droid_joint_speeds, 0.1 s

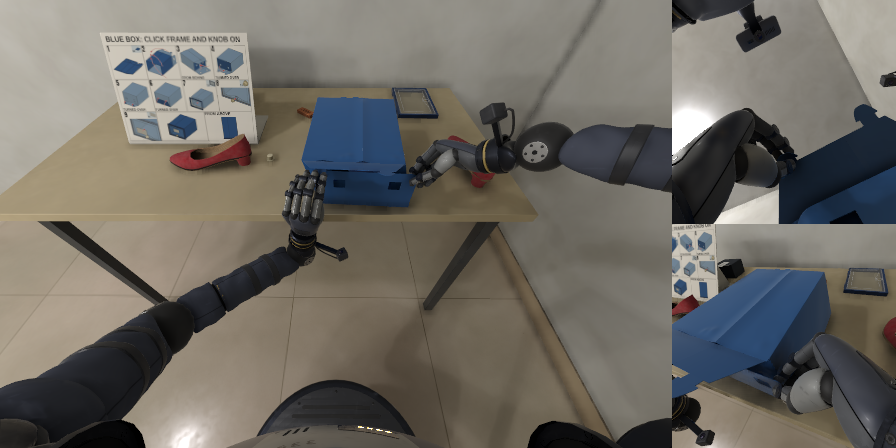R joints 122 59 -133 109 111 -18 45, 558 -169 104, -5 67 -74, 100 7 -1, 0, tips 14 39 124, 20 50 125, 2 50 125, -11 43 119, -27 49 110. L joints 37 17 -64 73 -146 -93 142, 510 31 141, 59 -24 77, 79 -4 -62, 2, tips 15 -40 124, 21 -57 125, 4 -57 125, -12 -52 121, -27 -54 110. Torso joints 511. Base. Head 0 50. Camera 127 0 458, 64 0 -77, 0 -100 0

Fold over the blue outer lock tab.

[0.00, 0.00, 0.00, 0.00, 0.00, 0.00, 0.00, 1.00, 0.000, 0.000, 0.000, 0.000, 0.000, 0.000, 0.000, 0.000, 0.000, 0.000, 0.000, 0.000, 0.000, 0.000, 0.000, 0.00, 0.00, 0.00, 0.00, 0.00, 0.00, 0.00, 0.78, 0.000, 0.076, -0.001, 0.001, -0.065, -0.001, 0.000, -0.066, -0.001, 0.000, -0.063, 0.000, 0.001, -0.058, 0.000, 0.000, 0.000, 0.000, 0.00, 0.00, 0.00]
